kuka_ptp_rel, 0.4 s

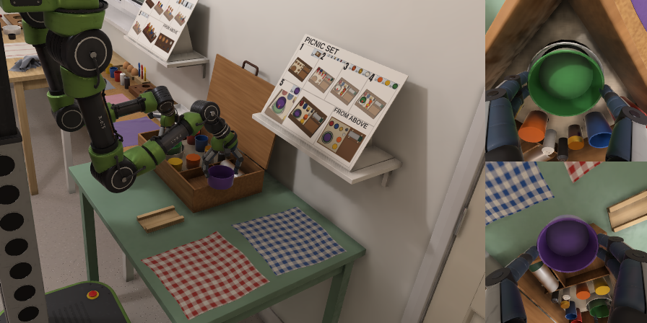R joints -10 6 109 -18 -79 -154, 544 -169 173, 0 0 -100, -95 30 0, 84, tips 0 -49 145, 12 52 146, -12 52 147. L joints -2 4 95 -30 -71 -130, 539 255 77, 0 0 -100, 71 70 0, 104, tips 0 61 146, 12 -60 147, -12 -61 147. Torso joints 678. Base. Camera -219 -1369 1027, 50 71 -49, 84 -53 9

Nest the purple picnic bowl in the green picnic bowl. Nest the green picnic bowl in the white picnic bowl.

R: GRIP(69.1)
L: PTP_REL {A1 0.05, A2 -0.02, A3 -0.46, A4 -0.06, A5 0.43, A6 0.21}
L: GRIP(89.2)
